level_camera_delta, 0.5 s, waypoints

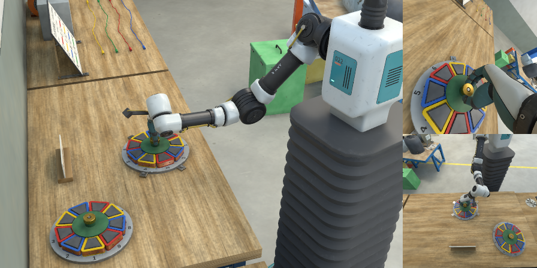R -171 1027 1463, 0 100 0, -16 0 99, 27, tips 14 25 124, 24 67 126, 5 67 125, -10 42 56, -22 42 51. Base. Camera 1093, 0 57 82, 100 0 0

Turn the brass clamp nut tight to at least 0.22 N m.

R499500500500535499485t503520495i499489497m500493497r500500500l501499500
